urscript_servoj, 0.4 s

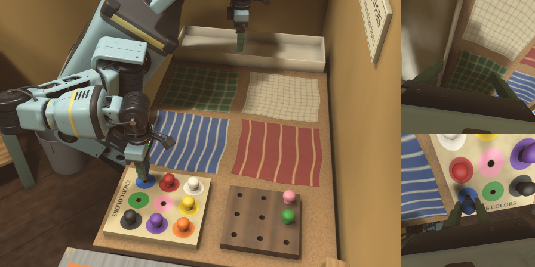R joints 116 141 -69 140 106 -94 9, 160 -509 868, 0 0 -100, -14 -99 0, 31. L joints 148 19 -85 104 113 -97 87, 431 29 962, 0 0 -100, 0 -100 0, 110. Torso joints 262. Base. Camera 346 -1299 1730, -3 74 -67, 100 3 -1
servoj([2.0313, 2.4548, -1.2094, 2.4381, 1.8484, -1.6342, 0.1586]) # right
rq_move(183) # right
servoj([2.5766, 0.3291, -1.4764, 1.8081, 1.9748, -1.6893, 1.5209]) # left
rq_move(0) # left
set_torso([0.262])
set_base([0.000, 0.000, 0.0000])

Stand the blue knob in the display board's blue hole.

servoj([2.0287, 2.4542, -1.2676, 2.4513, 1.8039, -1.5916, 0.1625]) # right
rq_move(195) # right
set_base([0.000, 0.000, -0.0002])
